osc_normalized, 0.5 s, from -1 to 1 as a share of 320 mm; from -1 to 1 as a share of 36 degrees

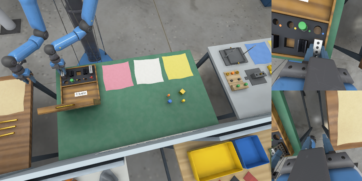R 488 -407 118, 17 0 -99, 1 -100 0, 40. L 429 -187 74, 34 1 -94, 1 -100 -1, 25. Base. Camera 1061 220 1166, -32 14 -94, 20 98 7

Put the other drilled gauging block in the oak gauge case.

[0.000, 0.000, 0.000, 0.000, 0.000, 0.000, 0.14, 0.000, 0.000, -0.014, 0.000, 0.000, 0.000, 1.00, 0.000, 0.000, 0.000]
